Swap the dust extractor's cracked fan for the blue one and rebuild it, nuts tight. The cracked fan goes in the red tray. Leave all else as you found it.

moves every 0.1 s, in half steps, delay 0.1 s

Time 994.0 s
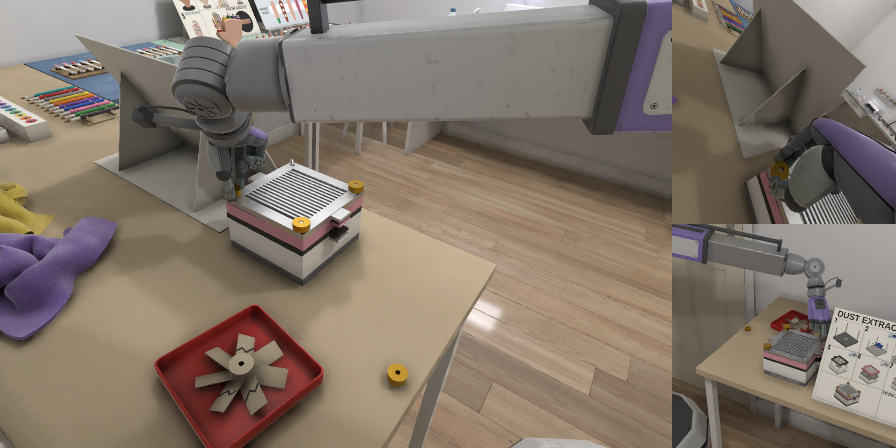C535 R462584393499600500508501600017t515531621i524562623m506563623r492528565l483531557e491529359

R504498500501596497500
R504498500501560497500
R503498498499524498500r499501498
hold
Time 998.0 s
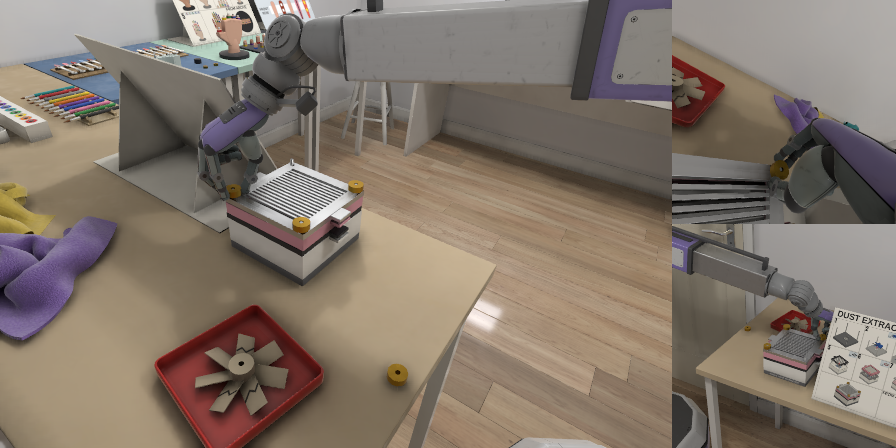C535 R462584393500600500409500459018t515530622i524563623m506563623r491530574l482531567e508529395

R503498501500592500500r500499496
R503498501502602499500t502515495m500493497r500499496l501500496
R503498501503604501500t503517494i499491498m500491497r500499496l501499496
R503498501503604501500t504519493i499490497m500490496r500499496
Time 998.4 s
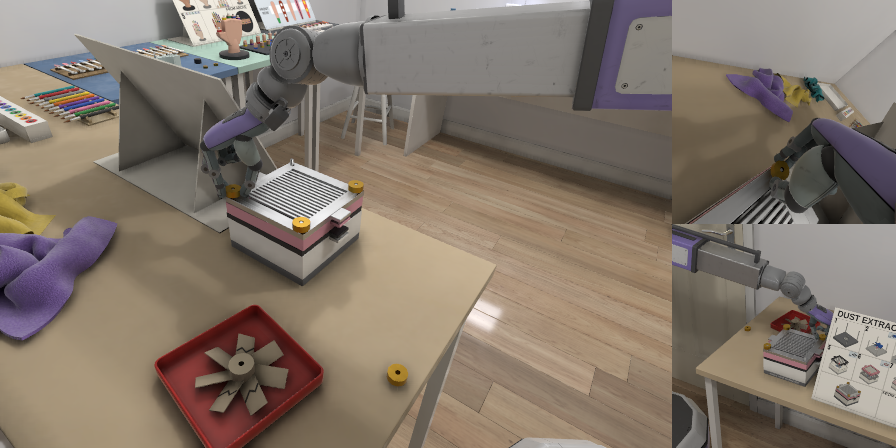C535 R463584392501600499403501523018t514530622i523562623m506563623r492529570l483531561e512529382

R502498499503602501500t504520493r500499496l500500497
R502498499503604501500i498489497r500500496
R502496499502604499500t503519493
R503496501502604499500
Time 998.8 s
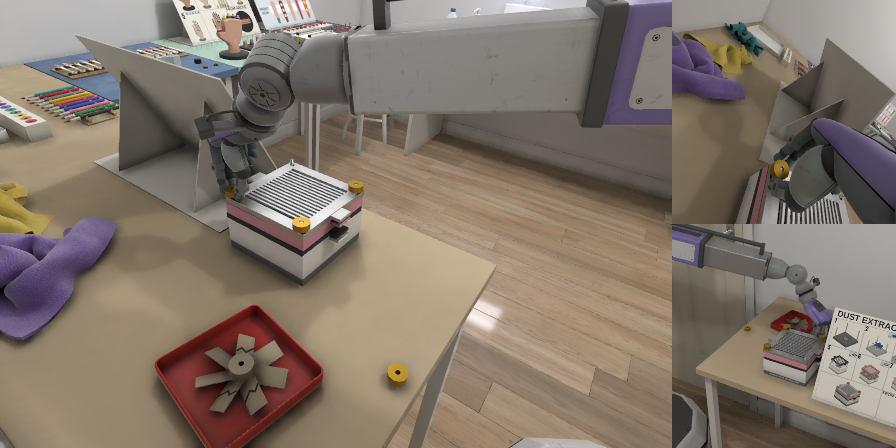C535 R463584392500600499453501588018t515531621i524563623m506563623r492528566l483531557e503529363

R501498502503604498500r500500497l501500500
R502498499503604498500
R502498499501606497500
R503498501499606498500
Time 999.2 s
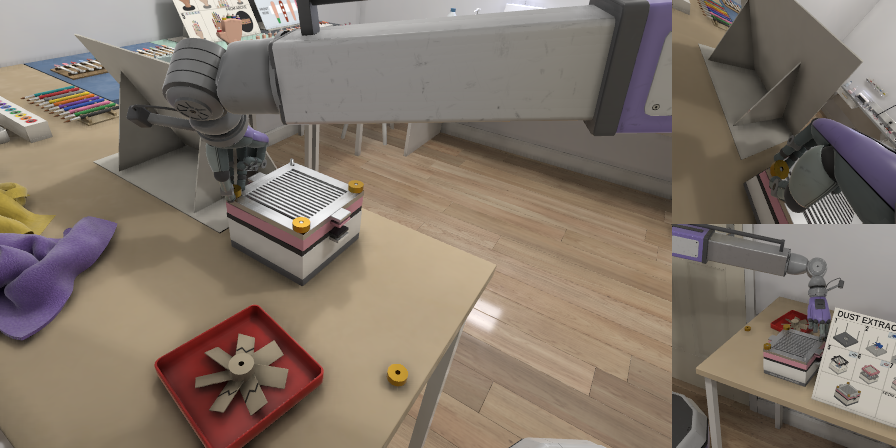C535 R463584392499600500517500599017t515531621i524563623m506563623r492528565l483531557e489530358

R501496502501582497500
R503496501501540497500
R503496501
Rt503516495i498490498m499491497r500501498
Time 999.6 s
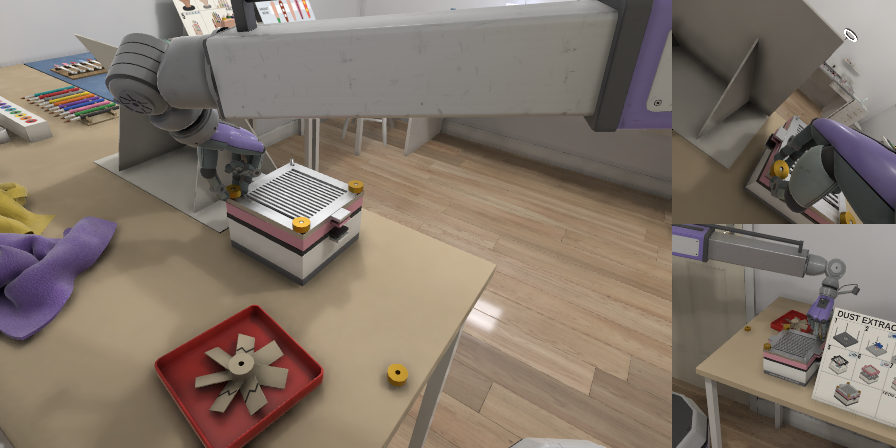C535 R463584392499600501560500580017t515530622i524563623m506563623r492528565l483531557e474530361

Rt503513496i498491498m500493498
R503496501499498498500t501507498i499496499m500497499r500500499
R502496499499494498500t500501500i501500500m501500500r500499500l500500501
R502494499498472501500t499500500i500501500m500501500l500500501
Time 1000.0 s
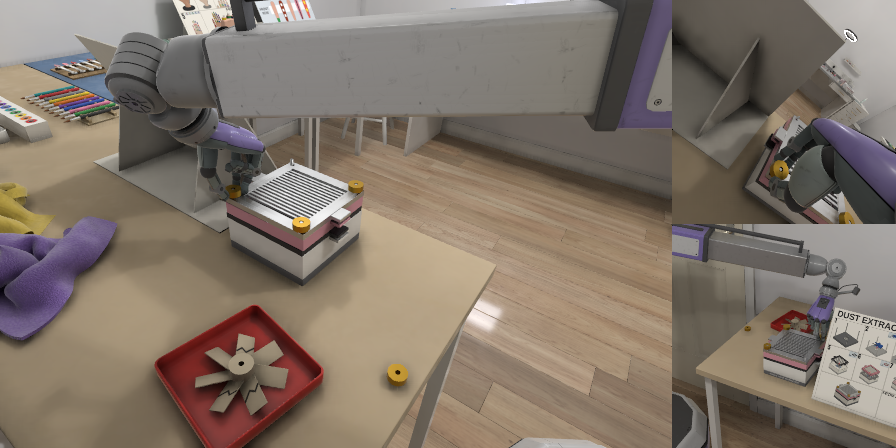C535 R463584393501600500559499581019t515529622i524563623m506563623r492528564l483531557e473530361

R503496501498434501500i500501500l501500500
R503496501500408500500t500499499m500501499l500500499
R503498501501400502500i500501499
R503498501499396503500t500495499i500505499m500505499r500501501l500500501
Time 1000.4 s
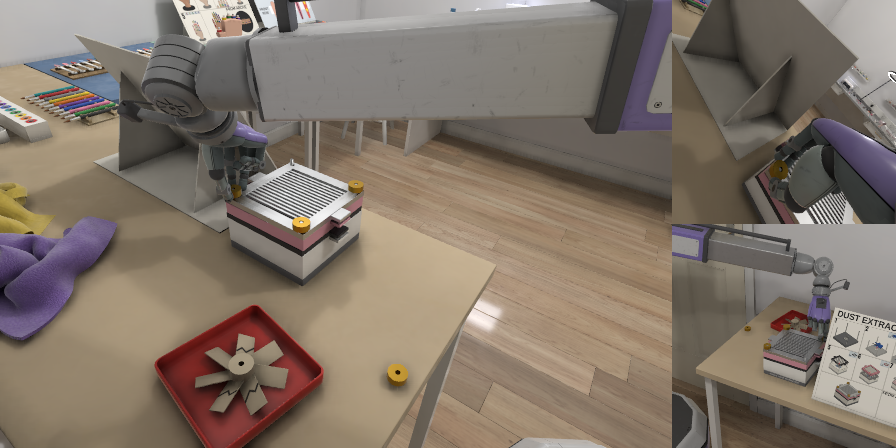C535 R462583392501600500513500599022t515529622i524565623m506565623r492528565l483531556e484529358

R504498500499396503500t500496501m500506500r499501505l500501505
R504498500499398503500i500504500m500505500r499500506l500500506
R503498501499398503500r499502509l500501510
R503496501499398503500l500500505
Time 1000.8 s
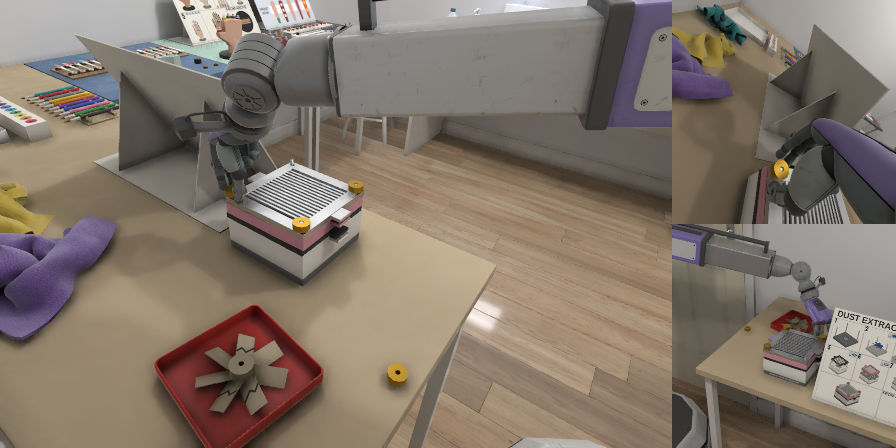C535 R462584392501600500442501581031t515524622i524570622m506571623r492528570l483531561e503529363

R504496502499398503500r500502505l500500506
R504498502499398503500r500501503l500500504
R502498503498398504500l500500504
R501498502497398502500r500501501
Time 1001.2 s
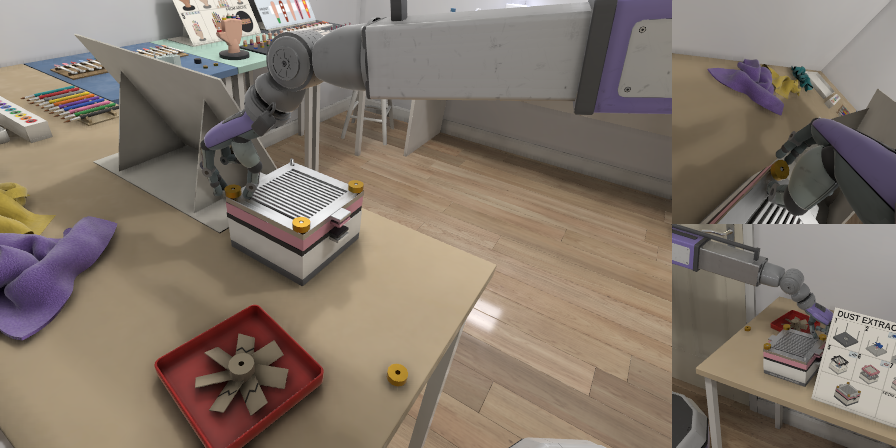C535 R463584392501600501402501520032t515524622i524570623m506571623r491530577l482531568e512529377

R501498502497396502500l500501502
R501498502497418502500
R501496502497460502500
Rl500501501
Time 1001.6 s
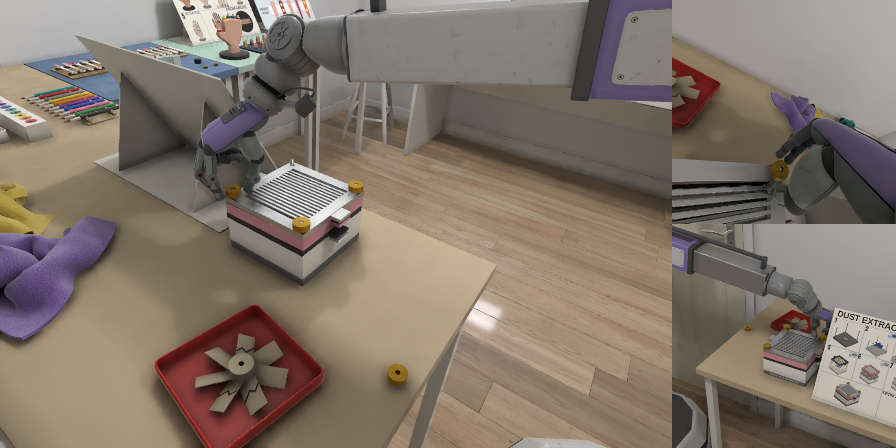C535 R462584393500600501410500457032t515524622i524570623m506571623r491531578l482532570e508529395

R503498501497498499500
hold
hold
Rt500505499i500499500m500497500
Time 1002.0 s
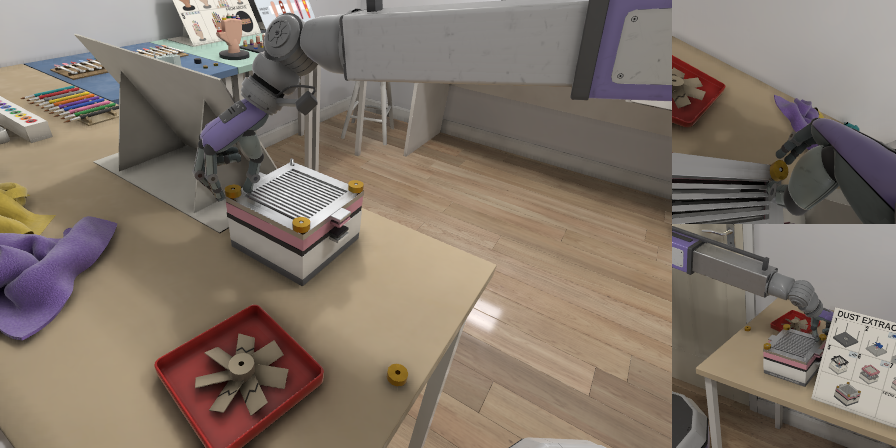C535 R462584393500600500410500457032t515524622i524570623m506571623r491532578l482532570e507529395

Rt500506499i500497500m500496500
Rm500496500
Rt500504500i500497500m500496500
Rt500499500i500497500m500496500
R502498499i500497500m500496500
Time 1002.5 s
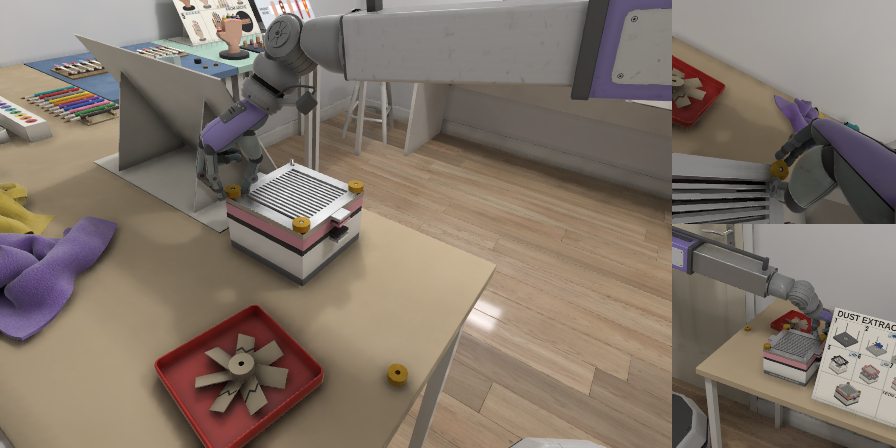C535 R463584393500600500410500457023t515529622i524567623m506567622r491532578l482532570e507530396

Ri500497500m500496500
Ri500497500m500501500
Ri500496500
Rt501501500i500501500m500499500
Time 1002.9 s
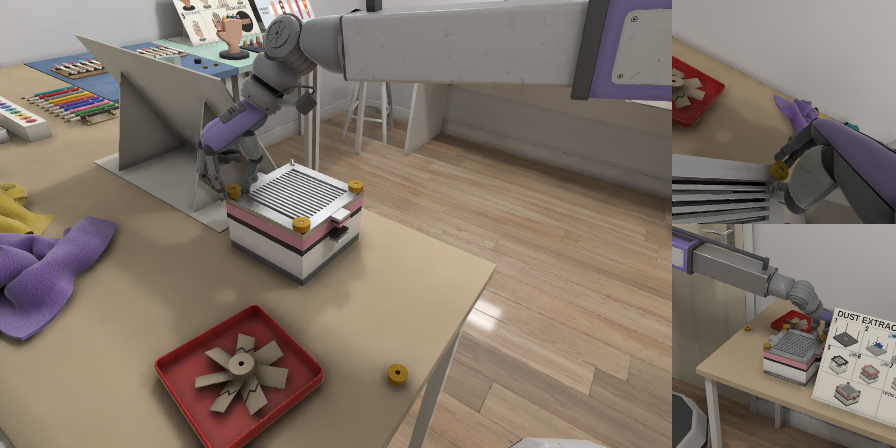C535 R462584392500600500410500457022t515528622i524564623m506564623r491532578l482532570e507530395

Rt501509498i499497499m500494499r500499498l501500499
Rt502512497i499495499m500492498r500499496l501499496
R503498501500524500500t501509498i499496499m500495498l502499496
R503498501502564499500t501510497i499495499m499494498r500499496l502499496
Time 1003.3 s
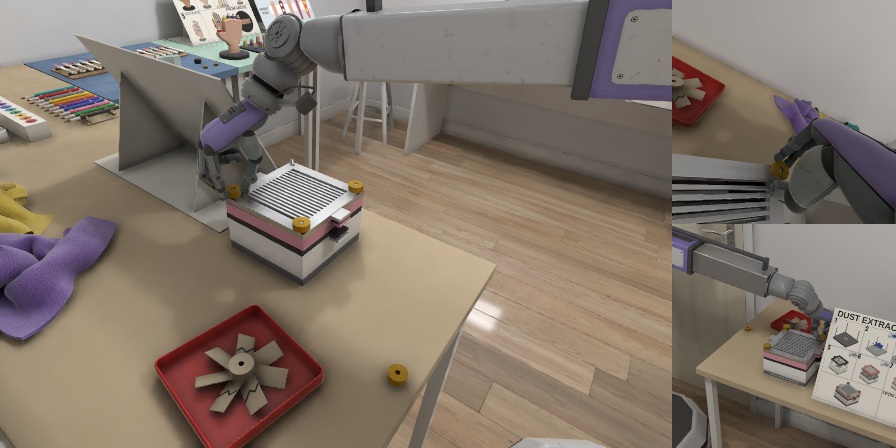C535 R462584392500600500410500457019t515529622i524563623m507563623r492531577l482532569e507530395

R504498500502592499500t501512496i499494498m499494497r500499496l501499496
R503498498501602502500t501514495i499493498m499492497r500499496l501499496
R502498499501604502500t502515495i498491498m500491496r500499496l501499496
R502496499503602501500t503516494i498490498m500490496r500499496l501500496
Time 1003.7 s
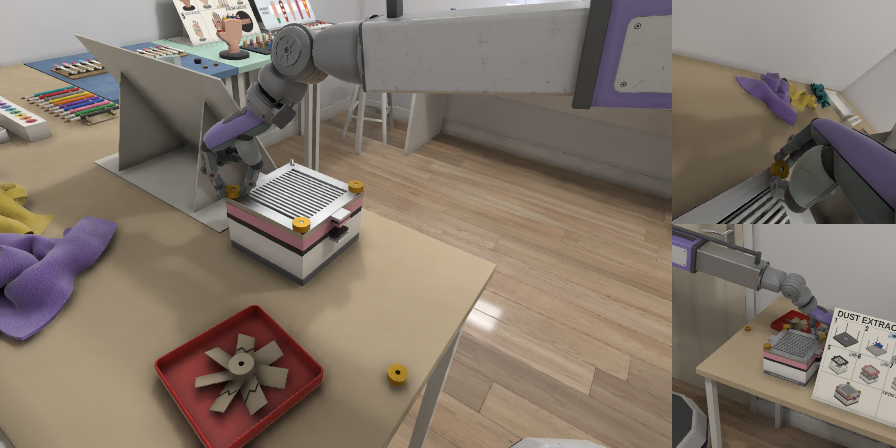C535 R463584393501600499401501514018t514531621i524564623m506563623r492530572l483531563e512529382

R502496499503604501500t503517494m500489496r500499496
R502498499503604501500i498489497r500499496
R502496499502604499500r500499496l500500498
R502496499502602499500
